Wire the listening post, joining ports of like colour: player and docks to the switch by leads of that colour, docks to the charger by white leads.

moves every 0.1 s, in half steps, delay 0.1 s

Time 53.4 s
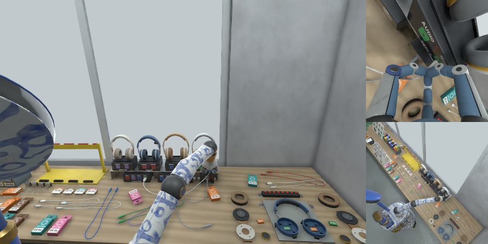C519 R529663501504587550590475536000t500492632i505503628m492507633e483617403

R498502520
R498504518
hold
hold
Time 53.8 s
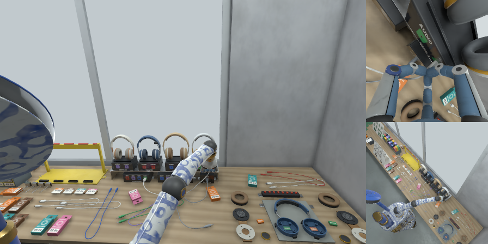C519 R529663502504587550590475536000t500492633i505503628m492506633e483620404

R499502510
R500500504
R500500500
R500500496
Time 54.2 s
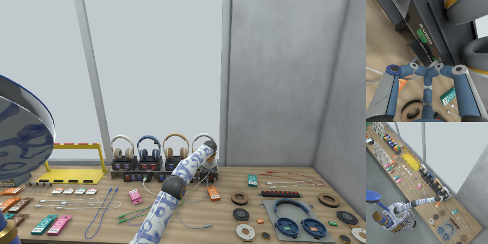C519 R529663502504586550590475536000t500492633i505503628m492507633e483619404

R500500496
Rt500516488i488492489m520486481
Rt500512491i491494493m516487485
hold
